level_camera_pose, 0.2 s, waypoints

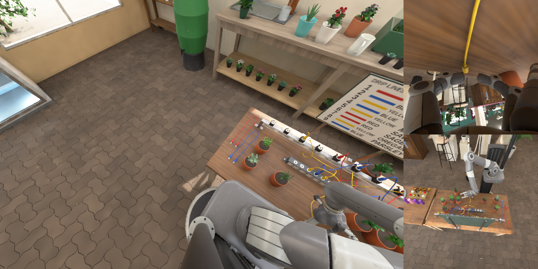R 596 826 -100, 9 81 -58, 98 -17 -8, 24, tips 0 -25 158, 30 124 157, 0 23 161, -30 124 157. Base. Head 35 61. Camera 858, 0 87 49, 100 0 0
R649706225509581442598483492024t500500500i500500500m500500500r500500500 B500500500 E500500

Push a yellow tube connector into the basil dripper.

R647710225510581442598483494024i500499501m500501500
